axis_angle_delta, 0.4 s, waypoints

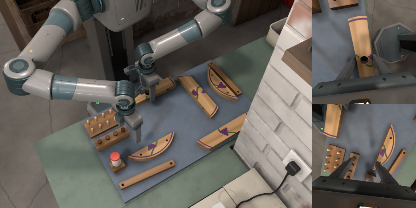R 550 -367 877, -1 0 -100, 100 1 -1, 92. L 406 -153 807, 0 1 -100, -99 17 0, 68. Base. Camera 1108 -697 1966, -44 37 -81, 65 76 -1

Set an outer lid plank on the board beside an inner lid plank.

right position: 7.9 4.1 -2.5; rotation: 0.01 -0.09 -1.00 7.8; gripper: 7.8
left position: 0.0 0.0 0.0
base: 0.0 0.0 0.0
